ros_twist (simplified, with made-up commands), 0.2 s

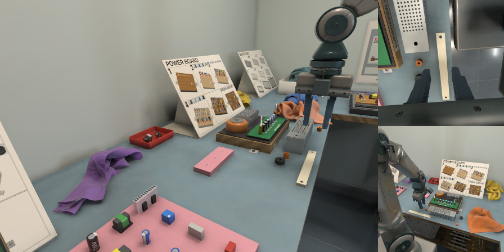R 351 54 913, 1 0 -100, -100 0 -1, 32. Base. Camera 309 660 1105, 56 -76 -35, -81 -58 -4

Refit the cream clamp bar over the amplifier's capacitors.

twist: {linear: {x: -0.010, y: 0.010, z: -0.050}, angular: {x: 0.00, y: 0.00, z: 0.00}}
gripper: {position: 0.032}
cmd_vel: {linear: {x: 0.000, y: 0.000}, angular: {z: 0.00}}
